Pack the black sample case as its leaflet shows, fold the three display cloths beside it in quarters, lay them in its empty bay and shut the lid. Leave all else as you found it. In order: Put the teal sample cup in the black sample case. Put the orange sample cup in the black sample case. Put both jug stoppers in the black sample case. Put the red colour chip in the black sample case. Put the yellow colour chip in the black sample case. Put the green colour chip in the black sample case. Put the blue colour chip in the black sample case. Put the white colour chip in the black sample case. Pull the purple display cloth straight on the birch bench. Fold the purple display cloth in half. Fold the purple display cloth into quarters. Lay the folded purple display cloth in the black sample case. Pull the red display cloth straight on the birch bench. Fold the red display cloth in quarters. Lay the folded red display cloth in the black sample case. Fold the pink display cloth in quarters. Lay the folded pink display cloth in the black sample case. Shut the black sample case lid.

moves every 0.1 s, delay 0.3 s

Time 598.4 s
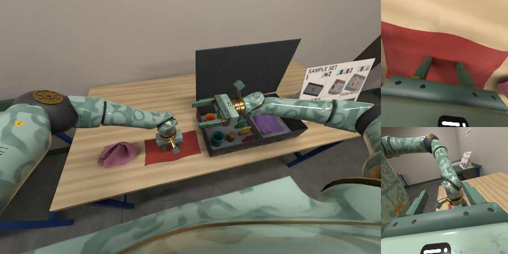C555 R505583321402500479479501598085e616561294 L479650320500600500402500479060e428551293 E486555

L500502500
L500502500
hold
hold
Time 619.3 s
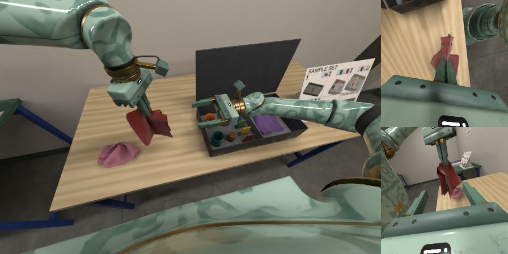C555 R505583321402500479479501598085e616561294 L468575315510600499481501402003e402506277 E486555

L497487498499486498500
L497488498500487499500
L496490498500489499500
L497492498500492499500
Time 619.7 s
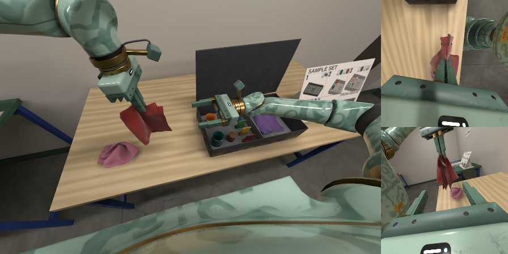C555 R505583321402500479479501598085e616561294 L466569314512599501504500400003e399503273 E486555

L499494499500494499500
L499496499500496500500
hold
hold
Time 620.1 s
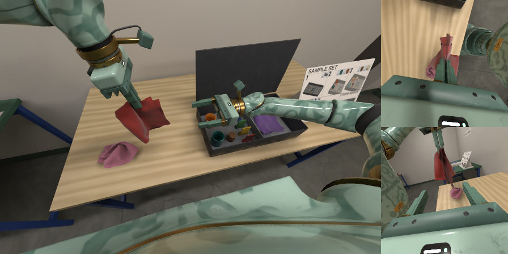C555 R505583321402500479479501598085e616561294 L465565313514599503519500402003e397502271 E486555

hold
hold
hold
R497499499500500500477
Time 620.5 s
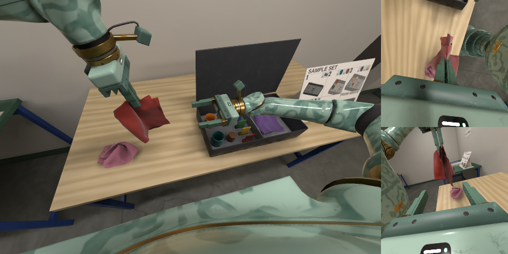C555 R505583321402500479479501598085e616561294 L465564313513599503521500402003e397502271 E486555

R492498499
R485496499
R479494498
R474493498
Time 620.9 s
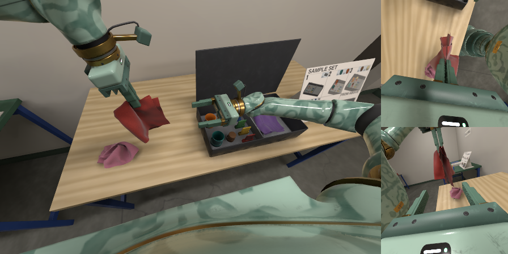C555 R504583321402500479479501598062e615562295 L465564313513599503521500402003e397502271 E486555

R471493498
R471494497501501500500
R473495497
R477496497
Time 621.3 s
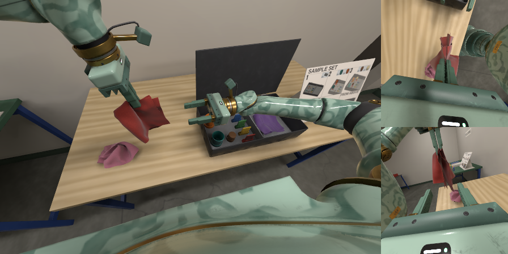C555 R495581320402500479479501598062e609564300 L465564313513599503521500402003e397502271 E486555

R480498497
R482499496
R484499496
R484499496
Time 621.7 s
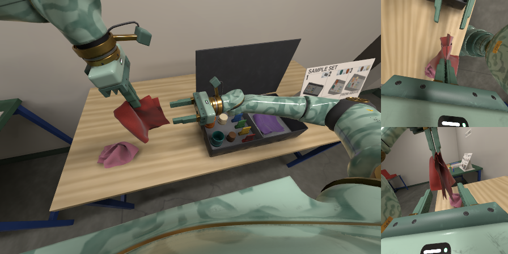C555 R484579319402500479479500598062e602566305 L465564313513599503521500402003e397502271 E486555

R483499496e487500508
R483499496
R484499496
R486499496
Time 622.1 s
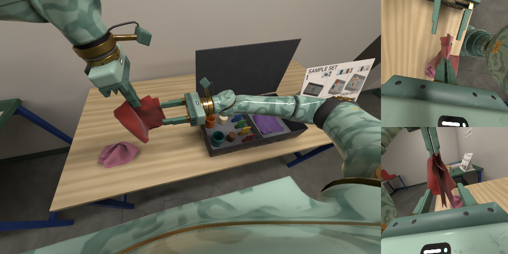C555 R476579318402500479479500598062e597567308 L465564313513599503521500402003e397502271 E486555

R488499497
R491500498
R494500498
hold
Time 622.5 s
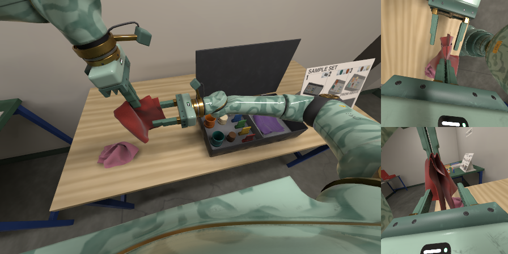C555 R469578316402500479479500598062e592568310 L465565313513599503521500402003e397502271 E486555

hold
hold
R500499500500500500460
R500499500500500500460
